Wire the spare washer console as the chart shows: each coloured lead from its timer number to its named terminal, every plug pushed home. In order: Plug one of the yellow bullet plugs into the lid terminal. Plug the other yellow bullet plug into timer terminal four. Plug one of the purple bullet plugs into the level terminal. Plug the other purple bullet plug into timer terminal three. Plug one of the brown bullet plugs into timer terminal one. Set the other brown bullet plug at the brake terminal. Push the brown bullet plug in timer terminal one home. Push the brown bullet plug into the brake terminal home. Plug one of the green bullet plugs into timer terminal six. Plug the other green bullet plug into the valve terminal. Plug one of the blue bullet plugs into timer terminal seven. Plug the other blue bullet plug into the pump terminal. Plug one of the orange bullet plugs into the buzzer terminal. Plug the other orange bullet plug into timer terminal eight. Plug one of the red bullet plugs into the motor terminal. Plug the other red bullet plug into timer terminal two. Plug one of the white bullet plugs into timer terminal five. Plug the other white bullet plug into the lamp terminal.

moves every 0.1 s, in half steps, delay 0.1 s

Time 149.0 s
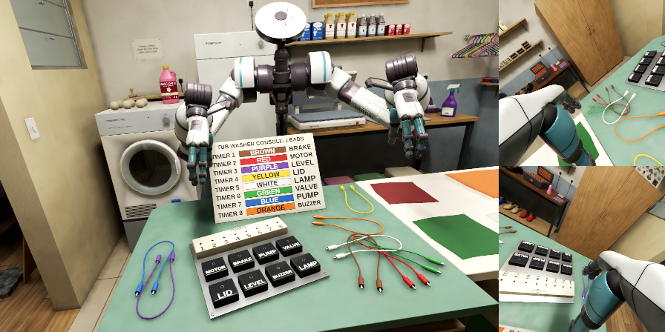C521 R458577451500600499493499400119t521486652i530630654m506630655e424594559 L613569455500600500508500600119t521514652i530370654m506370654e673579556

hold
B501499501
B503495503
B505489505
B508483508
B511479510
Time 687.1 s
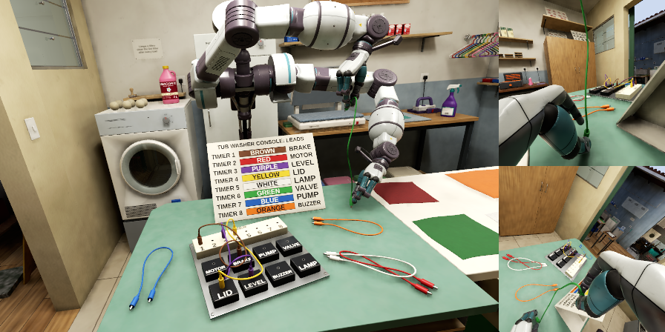C521 R583537488500600499415500448000t520546653i524573655m509556579e495470502 L589627481441577478516539591015t522466653i523418655m509445593e661536603

Lt500496500i501505500
Lt500496500i501505500
Lt500496500i501505500
Lt500496500i500505500
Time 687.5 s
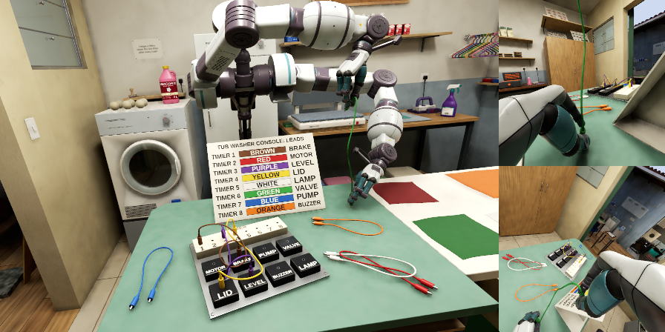C521 R583537488500600499415500448000t520546653i524573655m509556579e495470502 L588628482440577478516539591007t522461653i524424655m509445593e661536603

Lt500496500i500505500
Lt500496500i501505500
Lt500497499i501504499
Lt501489496i502511496m500501497
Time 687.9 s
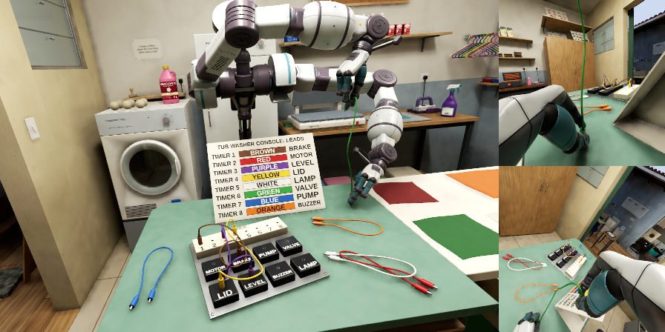C521 R583537488500600499415500448000t520546653i524573655m509556579e495470502 L588628482440577478516539591001t522458654i524428656m509445593e661536603

Lt502482494i503517493m500501496
Lt502480493i503519492m500501496
Lt502480493i503519492m500500496
Lt502485496i501514495m500500496
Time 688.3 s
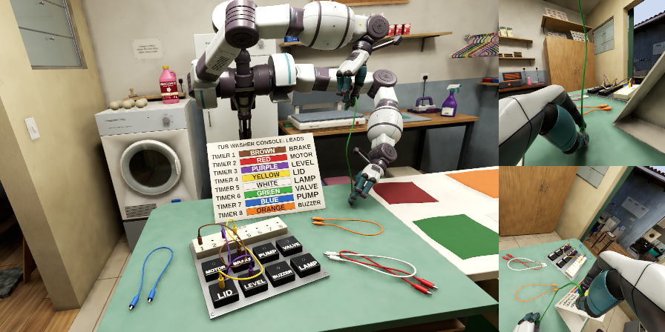C521 R583537488500600499415500448000t520546653i524573655m509556579e495470502 L588628482440577478516539591000t521457653i525430655m509446589e661536603

Lt503492498i501508498m500500496
Lm500500496
Lm500500496
Lt502492498i501509497m500500496
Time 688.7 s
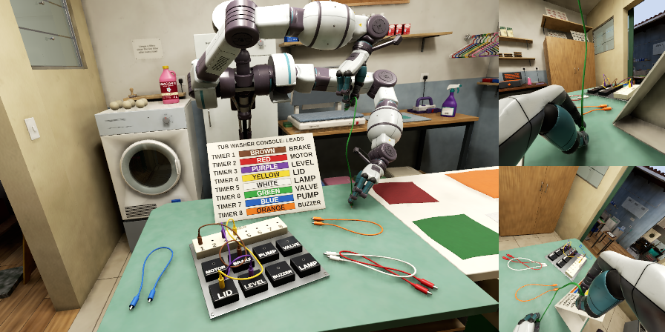C521 R583537488500600499415500448000t520546653i524573655m509556579e495470502 L588628482440577478516539591000t521457653i524429655m509446584e661536603

hold
Lt501496499i501505498m500500499
Lt500499500i501500500m500500502
Lt500501500i500499500
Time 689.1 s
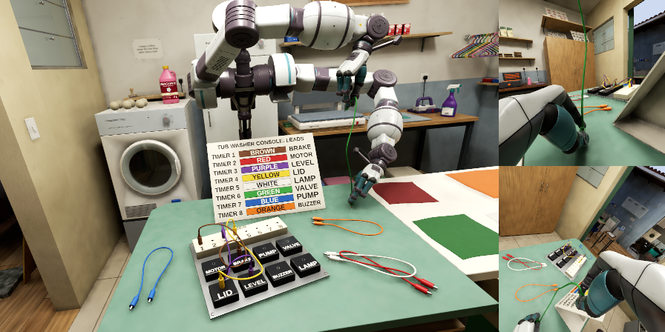C521 R583537488500600499415500448000t520546653i524573655m509556579e495470502 L588628482440577478516539591000t521457653i524429655m509446581e661536603

hold
Lt500501500i499499500
Li500499500
Lt501503500i500496500
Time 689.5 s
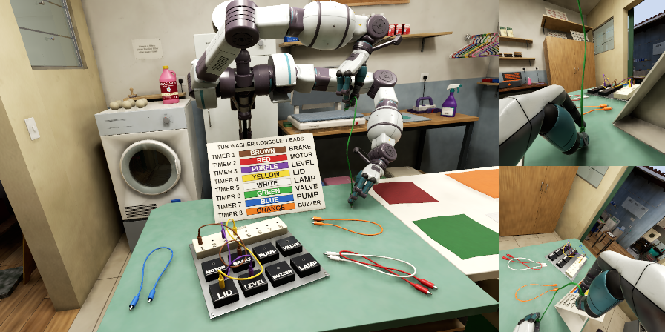C521 R583537488500600499415500448000t520546653i524573655m509556579e495470502 L588628482440577478516539591002t521459653i524427655m509446583e661536603

Lt500503500
Li499496500m500500502
Lt500501500i499498500m500500503
Lt500499500
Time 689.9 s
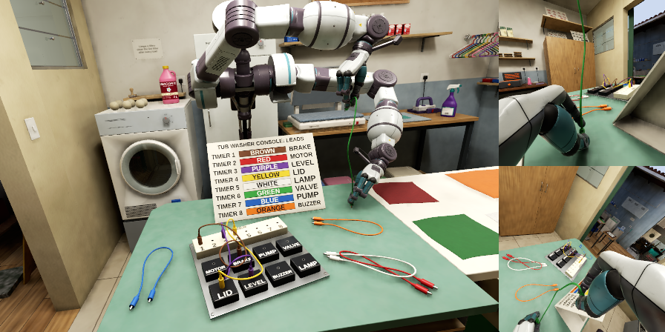C521 R583537488500600499415500448000t520546653i524573655m509556579e495470502 L588628482440577478516539591007t521461653i524423655m509446583e661536603

Lm500500503
Li500501500m500500503
hold
Lm500500503
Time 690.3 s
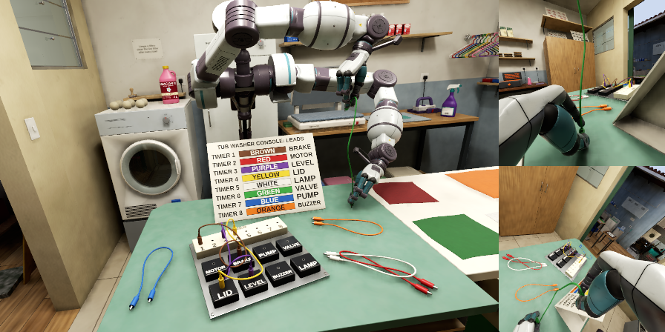C521 R583537488500600499415500448000t520546653i524573655m509556579e495470502 L588628482440577478516539591006t521461653i523422655m509446587e661536603

Lm500500503
hold
Lt500497500i500504500m500500503
Lt500495500i501506500
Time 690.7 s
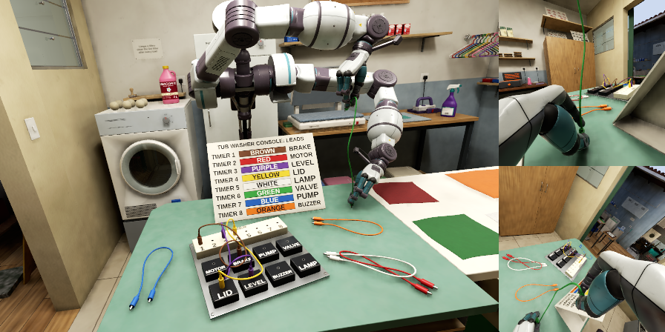C521 R583537488500600499415500448000t520546653i524573655m509556579e495470502 L588628482440577478516539591006t521461653i523423655m509446591e661536603

Lt500495500i501506500
Lt500495500i501507500
Lt501497499i501505498
Lt501489496i502512495m500500497
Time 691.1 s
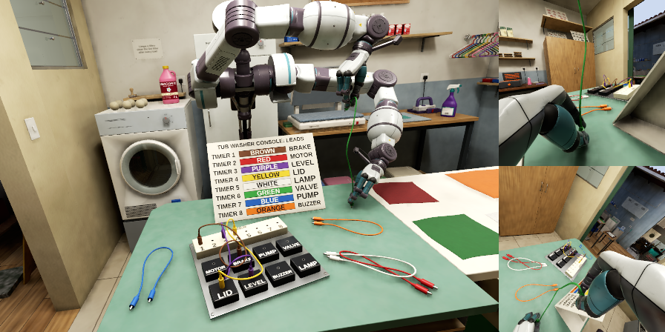C521 R583537488500600499415500448000t520546653i524573655m509556579e495470502 L588628482440577478516539591000t521457654i524428656m509446593e661536603

Lt502482493i503518492m500501496
Lt502480493i503518493
Li503514495m500500496
Lt500506502i499493502m500499504
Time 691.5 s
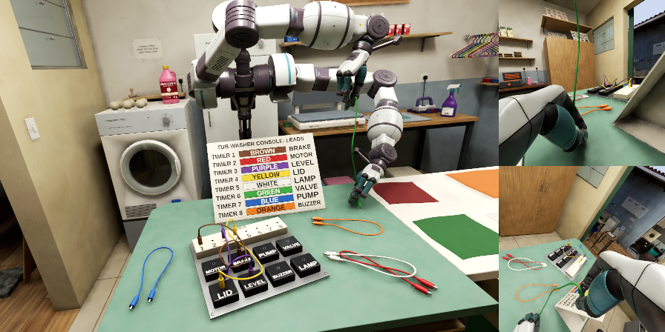C521 R583537488500600499415500448000t520546653i524573655m509556579e495470502 L588628482440577478516539591000t522450651i526436653m509447588e661536603

Rt504520493 Lt500503502i499497502
Lt499500502i498499502
Lt500497501
Lt500501500i499500500
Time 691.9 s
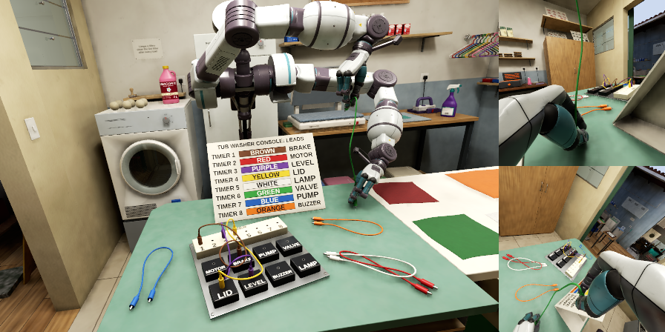C521 R583537488500600499415500448000t520546653i524573655m509556579e495470502 L588628482440577478516539591000t521452654i525433656m509446593e661536603

Lt500505500i499491501
L500500500498500500500t500509500i499489500
Lt500511500i499489499
Lt500511500i499490499
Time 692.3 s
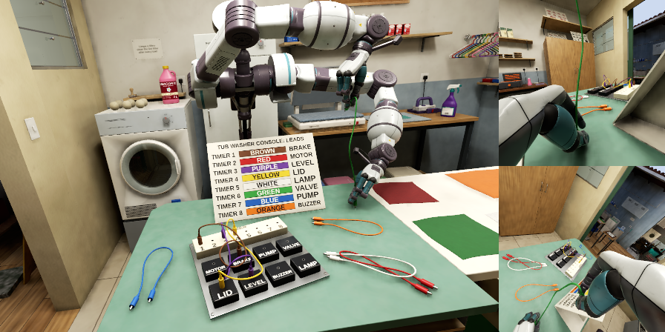C521 R583537488500600499415500448000t520546653i524573655m509556579e495470502 L588628482440577477516539590003t521458654i524425656m509446593e661536604

L500500500t500508500
Lt500505500i499495500
L504498498
L506496498
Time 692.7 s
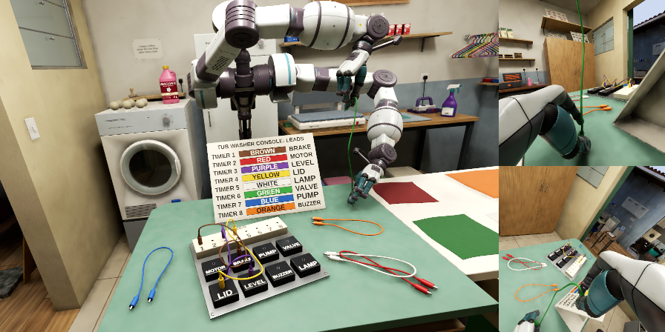C521 R583537488500600499415500448000t520546653i524573655m509556579e495470502 L588628482440577477516540590016t521468653i523416655m509446593e661536604

L514494497
L520490495
L524488493
L525486491
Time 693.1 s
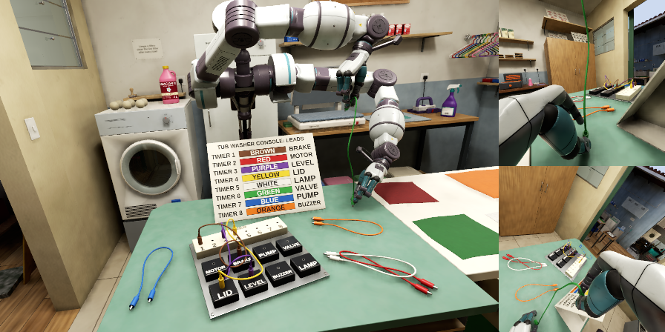C521 R583537488500600499415500448000t520546653i524573655m509556579e495470502 L591626481440577477516540590017t521468653i523416655m509446593e661535604

L520490493
L512492497
L506498498
hold
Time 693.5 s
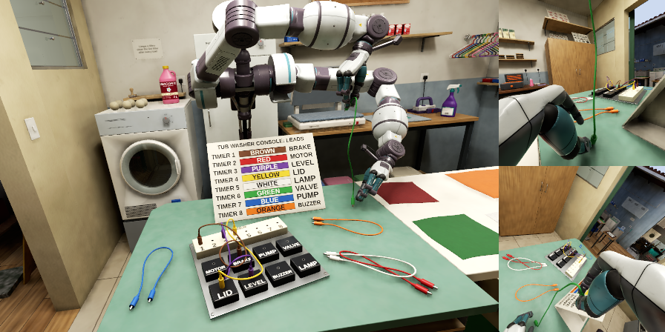C521 R583537488500600499415500448000t520546653i524573655m509556579e495470502 L595624479440577477516540590017t521468653i523416655m509446593e662534604

L500500500
hold
Lt500497500i500502500
L498502502t500496500
L496504504t501492499i501506499m500500498
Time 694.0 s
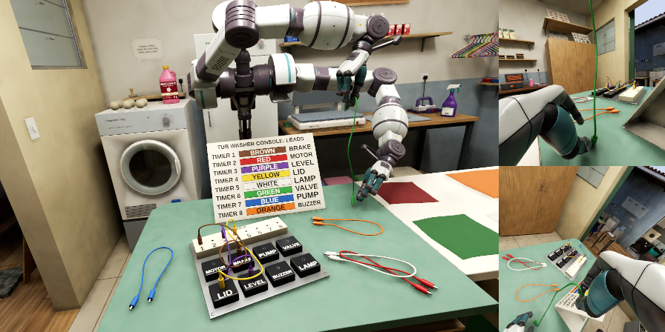C521 R583537488500600499415500448000t520546653i524573655m509556579e495470502 L595624479440577477516540590015t521467653i523417655m509446593e662534604

L494506506500500502500t500499500i500502500m499500500
L490508507
L487510509500500502500m500500501
L489512511498500502500
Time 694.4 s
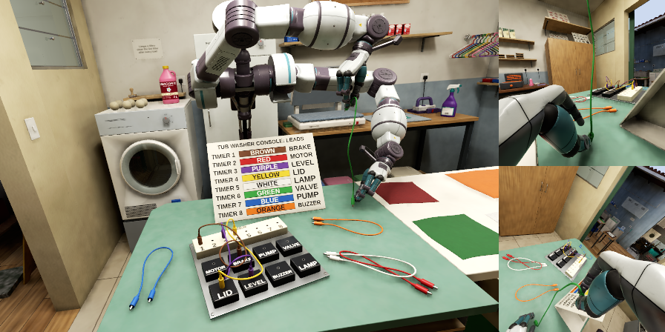C521 R583537488500600499415500448000t520546653i524573655m509556579e495470502 L593626481439576477515540590012t521465653i523419655m508446593e662535605

L491510510
L494506506
hold
hold
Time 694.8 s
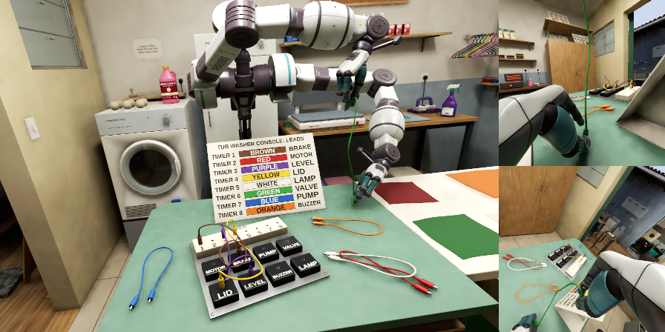C521 R583537488500600499415500448000t520546653i524573655m509556579e495470502 L591627483439575476515541590012t521465653i523419655m509446593e661535605

L494504504498500502500t500498500i500502500
L488506507t500494500i501505500
L490504505498500502500i501506500
Lt500494500i501506500
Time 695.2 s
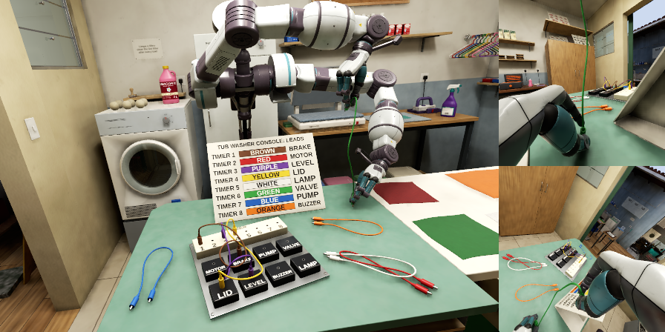C521 R583537488500600499415500448000t520546653i524573655m509556579e495470502 L590628483438575475515542590007t521462654i524422655m509446593e661536605

Lt500495500i500505500
Lt500495500i500505500
Lt500497500
Lt500493497i501508497m500500499
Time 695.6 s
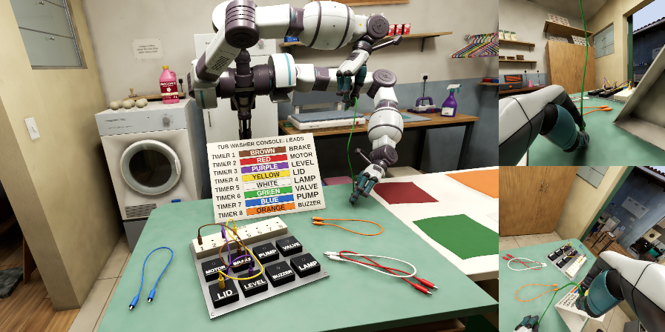C521 R583537488500600499415500448000t520546653i524573655m509556579e495470502 L590628483438574475515542589000t521457654i524427656m509446593e661536605

Lt501485494i502515494m500500496
Lt502479492i503520492
Lt503480493m500500496
Li503519493m500500496
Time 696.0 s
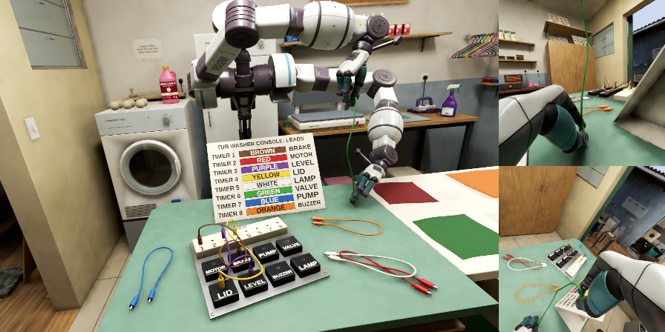C521 R583537488500600499415500448000t520546653i524573655m509556579e495470502 L590628483438574475515542589000t521455653i524429655m509446589e661536605

Lm500500496
Lm500500496
hold
Lm500500496
hold
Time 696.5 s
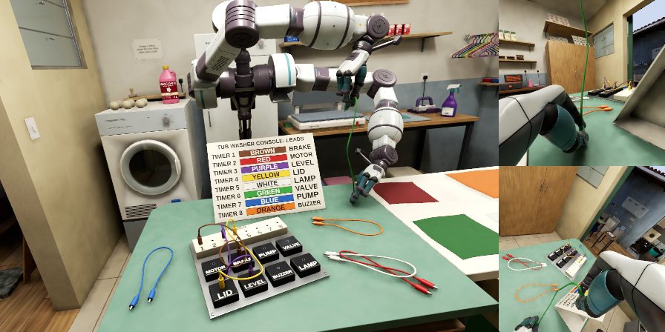C521 R583537488500600499415500448000t520546653i524573655m509556579e495470502 L590628483438574475515542589000t521455653i524429655m509446584e661536605

Lm500500496
hold
Lm500499498
R494500498500498500500 L500498500502500500500
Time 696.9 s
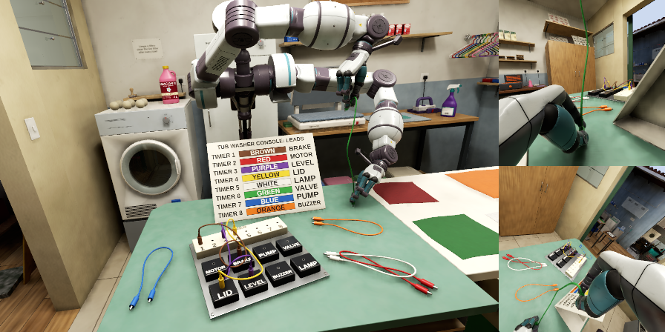C521 R583537488500600499415500448000t520546653i524573655m509556579e495470502 L590628483438574475515542589000t521455653i524429655m509446580e661536605

R482502491498496498500 L500494500502498500500
R459504480496490496500 L498484500504494498500
R434508466494482496500 L498474500508490496500
R412510457490476493500e394478462 L496454500508486496500
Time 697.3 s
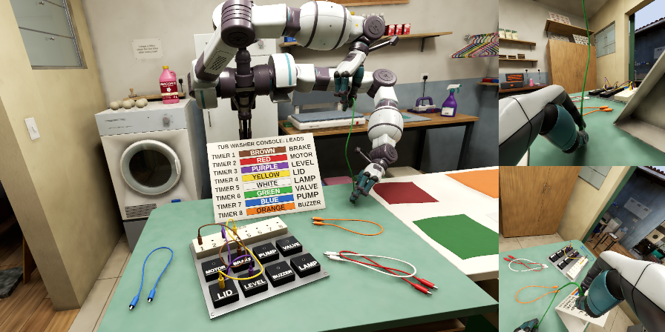C521 R579538486502600498417500444000t520546653i524573655m509556579e489469499 L590627484439575475513540591000t521455653i524429655m509445579e661535606

R400512453490474491500e380482461 L496434500508484494500
R402510453492474492500e375468475 L494418498506484494500
R408512455492476492500e380454492 L490410493504484494500
R410510455492476492500e376466495 L485406489504486496500
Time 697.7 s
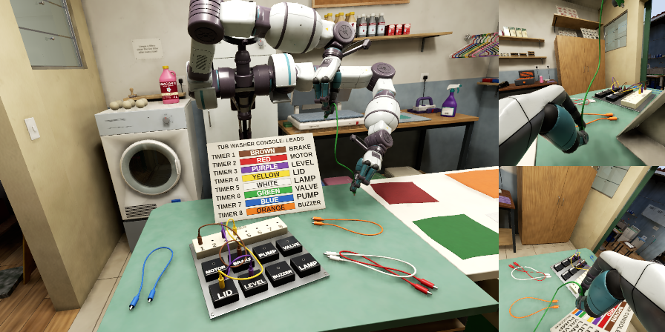C521 R560540475508599492429500429000t520546653i524573655m509556579e464464492 L589614483444579473504534594000t521455653i524429655m509445579e662527612

R406514455492474492500 L471410478504486498500
R401510449493474490500e349522480 L458406460504486500500
R395520446495474490500e345542482 L439430449506488500500
R397518444495472490500e342542495 L431440436508490502500
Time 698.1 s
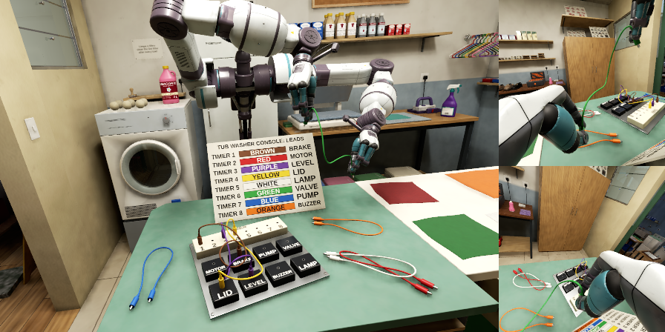C521 R540543466517598488444500417000t520546653i524573655m509556579e435463489 L584594479449581471494531595000t521455653i524429655m509445579e662523613

R399516444495472488500e343538512 L426452430508492504500
R401520449495474488500e341544521 L422468428510494507500t504481494
R401516449495474488500e346550532 L418476423510496507500
R399528448497474488500e348562538 L416494425510498505500
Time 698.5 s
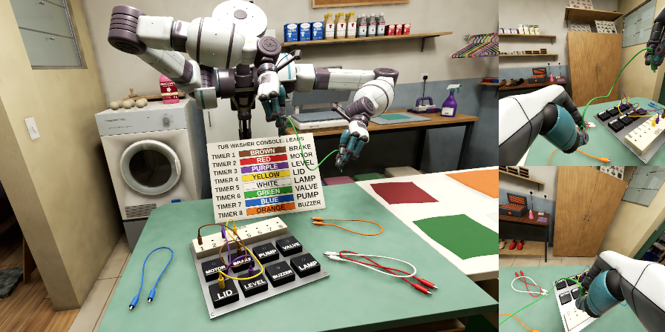C521 R518546454527596489463500407000t520546653i524573655m509556579e401471491 L568583464448581473488524596000t521455653i524429655m509445579e661533596

R399524444497472486500e353566552 L416496421508500504500e466548382
R399528446497472486500e363570559 L416502423508504504500e460542384
R401530447497474486500e376568563 L414504423506506502500e454538385
R403538449499474486500e392568564 L416514425508506500500e448536389
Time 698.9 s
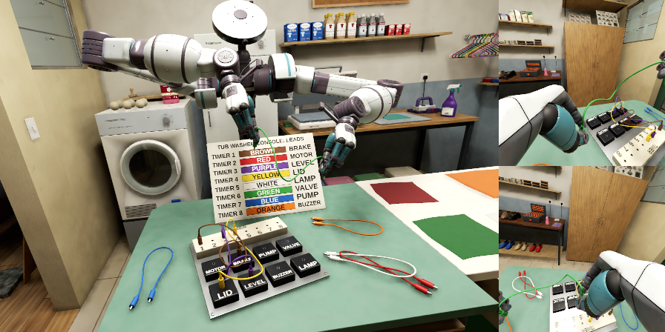C521 R497551442537593493483499401000t520546653i524573655m509556579e370485501 L549582448445581480488516598000t521455653i524429655m509445579e654544570

R405540447499474486500e408562563 L420520426508504500500e442532393
R409550449501476486500e425556558 L424530428510502501500e437530400
R416564453501478486500e443554545 L427550434512500499500e435534410
R430572458501482488500e462548530 L437562443512498497500e436532424
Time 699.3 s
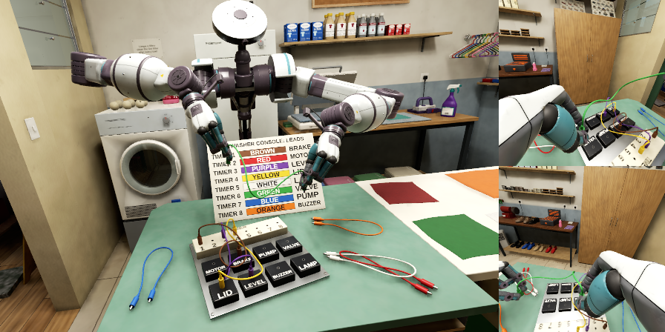C521 R477561432545589501502500400000t520546653i524573655m509556579e351498514 L531587432444582488492509599000t521455653i524429655m509445579e642552547

R457586474500490492500e483544511 L454582457510496497500e447538445
R483584487500496496500e496536496 L471588472508496496500e460540468
R498564498 L489584487504496498500e475538489
R502532500t505520493 L500564496e488528503
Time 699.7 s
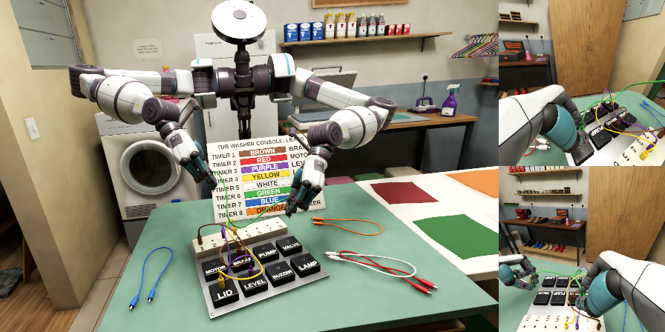C521 R467578427550587506512500401000t520546653i524573655m509556579e346507518 L520603423446584495491500600000t521455653i524429655m509445579e630559534

R502514502 L504550504
L500534504
L500520500t505481494
L500512498
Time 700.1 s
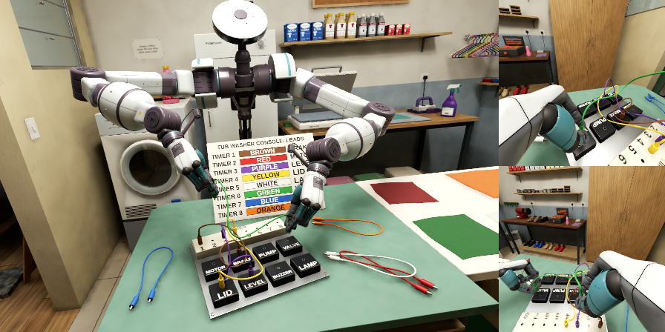C521 R467582427550586506512500401000t521546653i524573655m509556579e346509517 L520614422446584494490500599000t521455653i524429655m509445579e628564534

hold
hold
R500500500
hold
